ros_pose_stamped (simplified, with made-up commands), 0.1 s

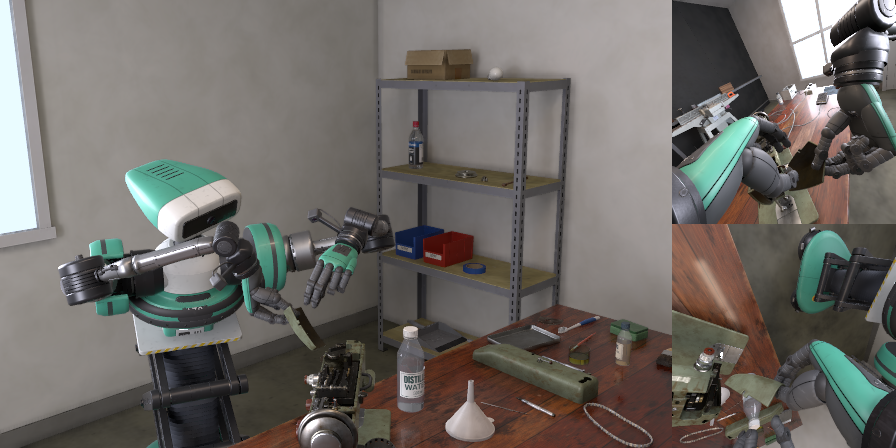R 570 147 247, 32 82 -48, -55 -25 -79, 0, tips 15 35 125, 22 48 123, 7 47 123, -10 43 55, -22 42 51. L 605 190 289, 10 -45 -89, -82 46 -33, 36, tips 15 -21 124, 24 -72 126, 6 -72 125, -10 -40 67, -21 -39 59. Camera 1961 -246 794, -92 33 -23, 34 94 -2
right_pose: {position: {x: 0.5704, y: 0.1471, z: 0.2470}, orientation: {x: -0.790, y: 0.340, z: 0.017, w: 0.510}}
right_gripper: {position: 0.0000}
right_thumb: {thumb_x: 0.0146, thumb_y: 0.0352, thumb_z: 0.1250}
right_index: {index_x: 0.0219, index_y: 0.0479, index_z: 0.1230}
right_middle: {middle_x: 0.0073, middle_y: 0.0474, middle_z: 0.1225}
right_ring: {ring_x: -0.0104, ring_y: 0.0433, ring_z: 0.0555}
right_little: {little_x: -0.0221, little_y: 0.0419, little_z: 0.0507}
left_pose: {position: {x: 0.6051, y: 0.1900, z: 0.2894}, orientation: {x: 0.467, y: -0.852, z: 0.228, w: 0.065}}
left_gripper: {position: 0.0360}
left_thumb: {thumb_x: 0.0150, thumb_y: -0.0212, thumb_z: 0.1240}
left_index: {index_x: 0.0241, index_y: -0.0721, index_z: 0.1256}
left_middle: {middle_x: 0.0065, middle_y: -0.0724, middle_z: 0.1249}
left_ring: {ring_x: -0.0099, ring_y: -0.0403, ring_z: 0.0665}
left_little: {little_x: -0.0209, little_y: -0.0395, little_z: 0.0593}

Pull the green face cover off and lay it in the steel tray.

right_pose: {position: {x: 0.5717, y: 0.1412, z: 0.2539}, orientation: {x: -0.812, y: 0.264, z: 0.005, w: 0.521}}
right_thumb: {thumb_x: 0.0136, thumb_y: 0.0571, thumb_z: 0.1168}
right_index: {index_x: 0.0207, index_y: 0.0400, index_z: 0.1195}
right_middle: {middle_x: 0.0055, middle_y: 0.0408, middle_z: 0.1189}
right_ring: {ring_x: -0.0106, ring_y: 0.0436, ring_z: 0.0554}
right_little: {little_x: -0.0216, little_y: 0.0419, little_z: 0.0506}
left_pose: {position: {x: 0.6134, y: 0.1758, z: 0.3012}, orientation: {x: 0.424, y: -0.886, z: 0.182, w: 0.035}}
left_gripper: {position: 0.0363}
left_thumb: {thumb_x: 0.0151, thumb_y: -0.0212, thumb_z: 0.1240}
left_index: {index_x: 0.0241, index_y: -0.0720, index_z: 0.1256}
left_middle: {middle_x: 0.0064, middle_y: -0.0726, middle_z: 0.1249}
left_ring: {ring_x: -0.0100, ring_y: -0.0403, ring_z: 0.0667}
left_little: {little_x: -0.0215, little_y: -0.0394, little_z: 0.0589}
